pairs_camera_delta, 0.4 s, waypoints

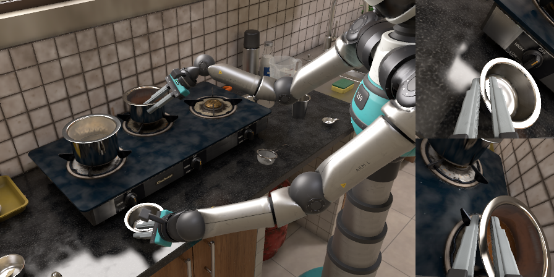R -192 -104 1272, -80 56 21, -49 -81 32, 16. L -183 247 1027, -65 23 73, 17 -89 43, 12. Camera 804, -2 -84 -54

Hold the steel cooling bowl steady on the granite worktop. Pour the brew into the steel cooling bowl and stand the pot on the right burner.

R: position x=+0 y=-17 z=-10 rotation rx=-0.4 ry=+0.2 rz=+0.4 grip=-16 | L: position x=+0 y=+0 z=+0 rotation rx=-0.1 ry=-0.1 rz=-0.3 grip=-4
